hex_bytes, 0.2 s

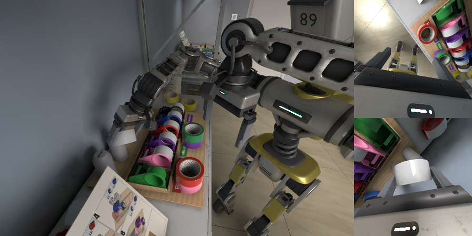R -180 374 403, -51 85 -8, -55 -40 -73, 85. L 118 262 315, 0 100 0, -50 0 87, 110. Base. Camera 605, 0 59 80, 100 -1 0

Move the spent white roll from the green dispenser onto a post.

7A884685E7DC7216575D1800800800800800800000800800800
